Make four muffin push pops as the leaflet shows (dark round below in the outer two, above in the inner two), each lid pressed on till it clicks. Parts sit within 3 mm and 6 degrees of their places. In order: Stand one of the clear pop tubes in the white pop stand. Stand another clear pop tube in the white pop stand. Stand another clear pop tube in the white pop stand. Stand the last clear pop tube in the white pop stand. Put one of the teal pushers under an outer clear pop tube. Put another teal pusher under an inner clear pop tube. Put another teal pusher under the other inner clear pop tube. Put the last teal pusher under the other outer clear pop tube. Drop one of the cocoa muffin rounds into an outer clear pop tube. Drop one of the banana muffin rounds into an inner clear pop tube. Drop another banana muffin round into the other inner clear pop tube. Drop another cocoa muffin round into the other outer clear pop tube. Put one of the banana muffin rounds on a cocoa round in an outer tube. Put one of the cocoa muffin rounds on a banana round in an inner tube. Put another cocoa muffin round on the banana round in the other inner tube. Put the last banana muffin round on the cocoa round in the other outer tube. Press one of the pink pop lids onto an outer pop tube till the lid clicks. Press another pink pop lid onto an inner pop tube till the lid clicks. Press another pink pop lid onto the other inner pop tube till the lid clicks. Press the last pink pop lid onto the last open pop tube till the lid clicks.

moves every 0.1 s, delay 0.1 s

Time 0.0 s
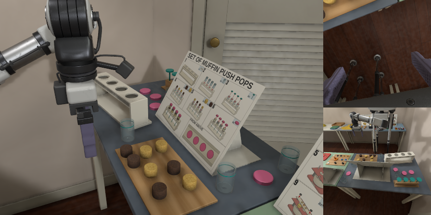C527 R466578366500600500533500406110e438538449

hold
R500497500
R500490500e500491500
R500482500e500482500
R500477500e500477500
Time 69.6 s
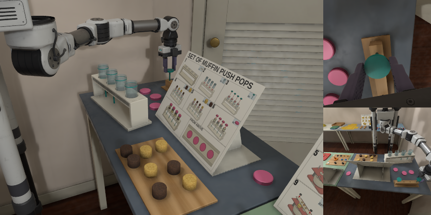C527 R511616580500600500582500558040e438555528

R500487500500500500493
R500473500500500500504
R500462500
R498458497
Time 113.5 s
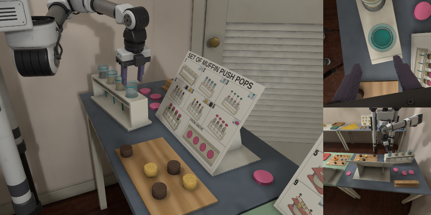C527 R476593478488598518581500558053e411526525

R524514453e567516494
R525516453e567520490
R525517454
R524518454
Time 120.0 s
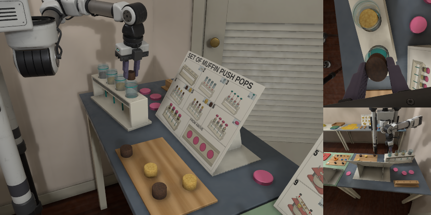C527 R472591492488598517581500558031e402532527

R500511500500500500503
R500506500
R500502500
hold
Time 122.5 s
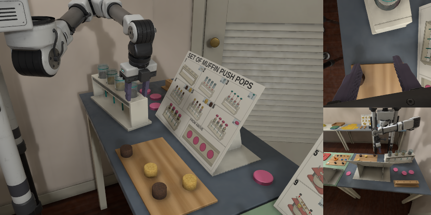C527 R481600459488598518581500558052e435528523

R513521452499500500500e559510476
R513522452
R512522452
R512523453
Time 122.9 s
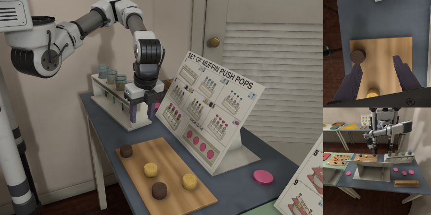C527 R487609438487598518581500558052e461531512

R512525454
R512526455
R511527457
R509526465
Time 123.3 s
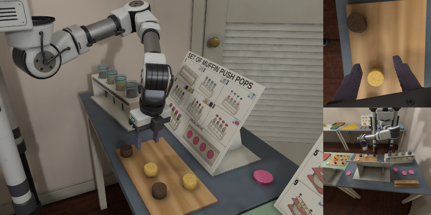C527 R492620419487598518581500558052e481537496

R506522475
R503513487
hold
hold
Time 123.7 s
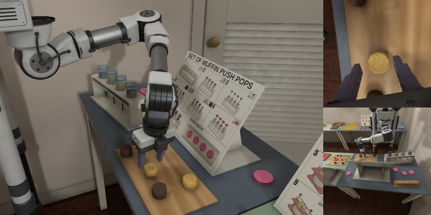C527 R494628410488598518581500558052e490543485

hold
R501508500500500500497
R502516501
R501519501
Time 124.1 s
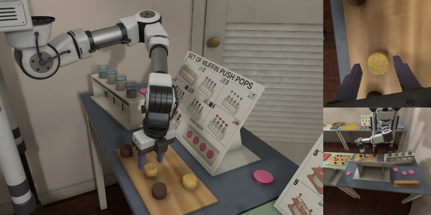C527 R494629410488598518581500558052e490544485

R500516500
R500509500500500500497
hold
R500500500500500500497
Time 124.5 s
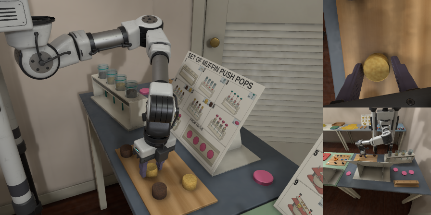C527 R495635410487598518581500558046e491548484

hold
R500500500500500500497
hold
R500500500500500500497
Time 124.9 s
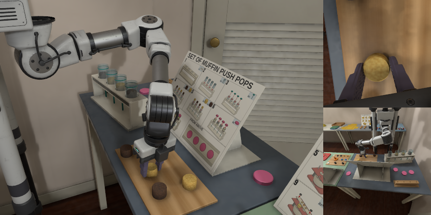C527 R495635410487598518581500558040e491548484

hold
R500500500500500500497
hold
hold
R500500500500500500497
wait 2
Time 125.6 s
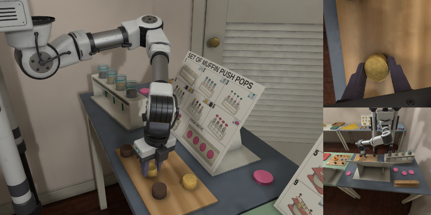C527 R495636410487598518581500558035e491548484

R500500500500500500497
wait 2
R500488501500500500497
R499476504
R496465514e486481519
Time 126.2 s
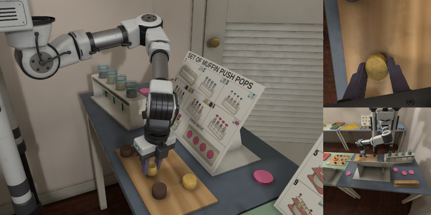C527 R495632410488598518581500558033e491547484

R492460524
R489461534500500500500
R487465540500500500497
R486469544
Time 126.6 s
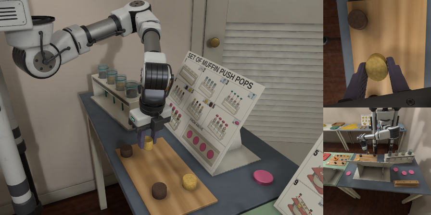C527 R491616422488598517581500558032e482537495

R485472546
R484475547
R483477547
R482479548
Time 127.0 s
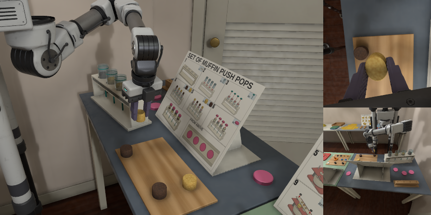C527 R484604441488598517581500558031e461529512

R482480548e437499527
R481481549
R481482549
R480483549
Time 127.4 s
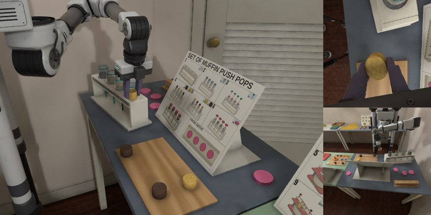C527 R477596460488598517581500558031e433528523

R479485549
R479486549501500500500
R479487549e437501494
R478488549e439494487
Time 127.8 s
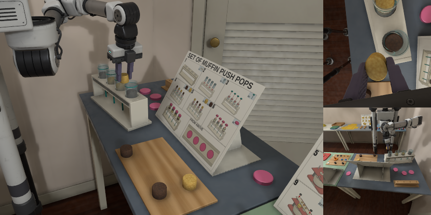C527 R467589483488598517581500558031e404531527

R477489549e444499485
R477490549e449497482
R477491549e454493479
R476492549e461500481
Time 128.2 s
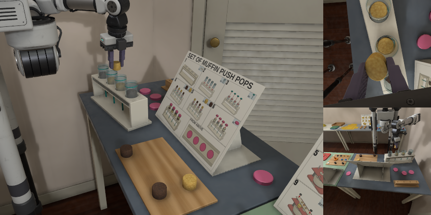C527 R456584505488598517581500558031e379531520

R475494549e466509484
R475497549e470508485
R474500549e475494481
R474506548e479497484
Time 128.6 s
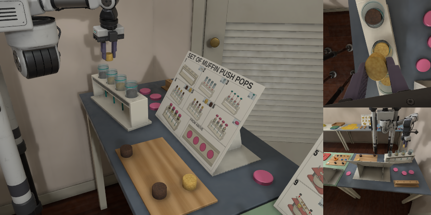C527 R447582523488598517581500558031e364532513

R475511545e482506489
R482518533
R489521520
R496515508
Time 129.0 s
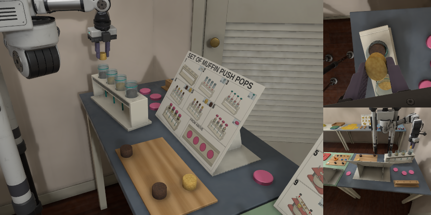C527 R436588542487598517581501558031e357534507

hold
hold
R501500500
R501501500
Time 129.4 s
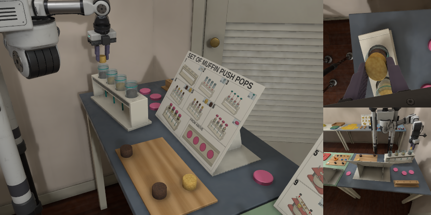C527 R435590543487598517581500558031e356536508

R500505500
R500509499
R500511499
R500511500500500499503
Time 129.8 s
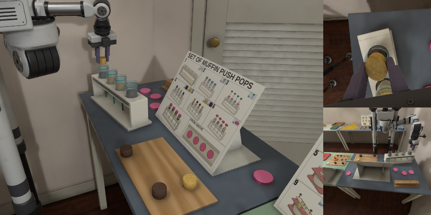C527 R435593543487598517581500558031e356536508

R500507500
R500502500500500500500
R500500500
R500500500500500500503
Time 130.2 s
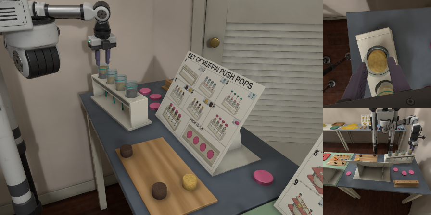C527 R435595543488598517581500558034e355538508

hold
hold
hold
R500500500500500500504
hold
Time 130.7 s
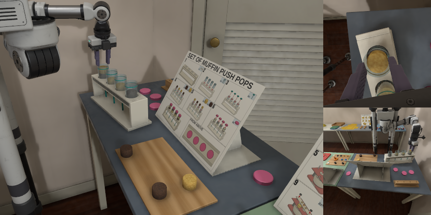C527 R435595543488598517581500558037e355538508

hold
hold
R500500500500500500512
hold
hold
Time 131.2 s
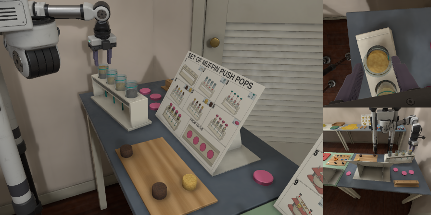C527 R435595543488598517581500558048e355538508

hold
R508494491
R516489481500499501500
R524488471501499501500
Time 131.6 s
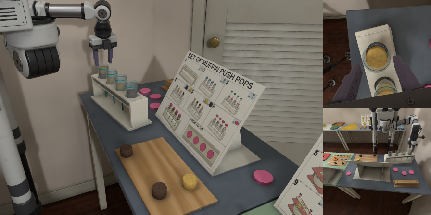C527 R437594540488598517581500558053e356537508

R529491463
R530493458501499501500
R529495457
R528497456
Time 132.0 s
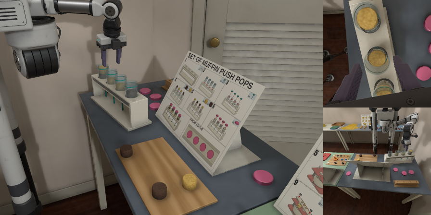C527 R449590524486597519580500560053e366531513

R526498455500499500500
R524499454501499501500
R522501453501499501500
R520503452
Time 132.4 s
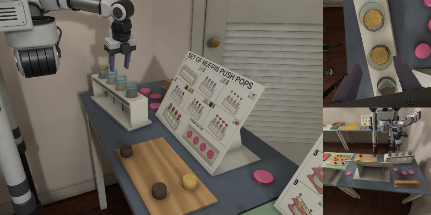C527 R459589508485597520580500560053e381525519

R518504452500499500500e547500512
R516506451500499501500e553509514
R515507451500499501500e556503507
R512509450e556498501
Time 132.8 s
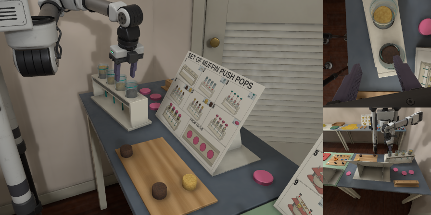C527 R468591484484596521579500562053e402524524

R510511450500499500500e560509501
R508514451501499501500e564511498
R507517452501499501500
R504520452
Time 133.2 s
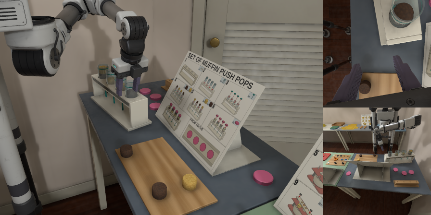C527 R473596463482596523578500563053e429526524

R502524454500499500500
R501529457500498501500
R500533461
R499538468500499500500
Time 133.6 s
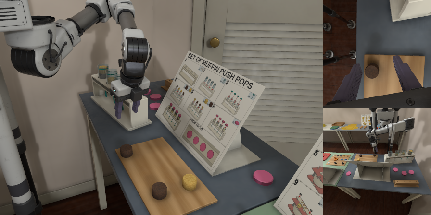C527 R474608443481595523577500564053e455526514

R499542475500499500500
R499539485
R499531492500500500500
R500517497500500500500
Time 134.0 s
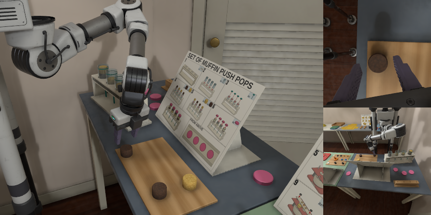C527 R473623435480595524576500565053e473535504

hold
R500500501
hold
R500500500
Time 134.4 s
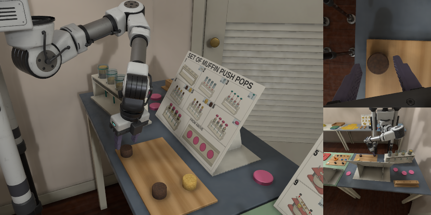C527 R473627434480595524576500565053e475538503

hold
R500505500500500500497
R501513500
R501518500
R500517500500500500497
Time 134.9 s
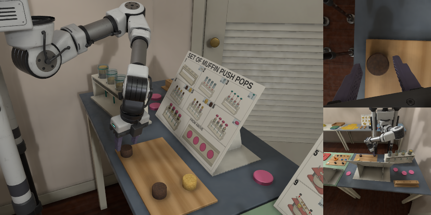C527 R473630434480595524576500565050e476540503

R500512500
R500505500500500500497
R500501500
R500500500500500500497
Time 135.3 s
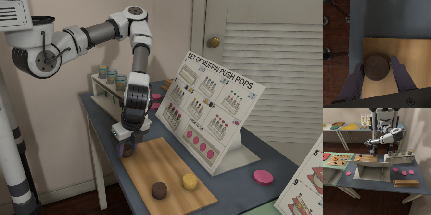C527 R473635434480595524576500565044e477543502

hold
R500500500500500500497
hold
R500500500500500500497
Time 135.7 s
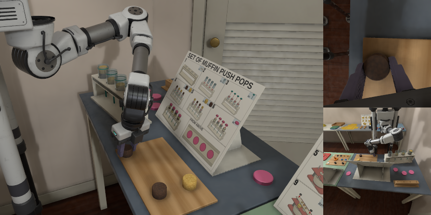C527 R473635434480595524576500565039e477543502

hold
hold
R500500500500500500497
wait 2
R500500500500500500497
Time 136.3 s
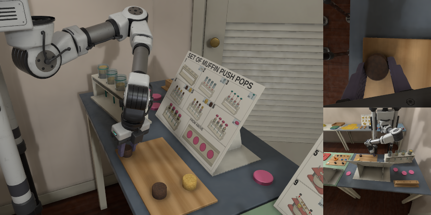C527 R473635434480595524576500565035e477543502

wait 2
R500490500500500500497e497497502
R500478502
R501465506
R501456511500501500500
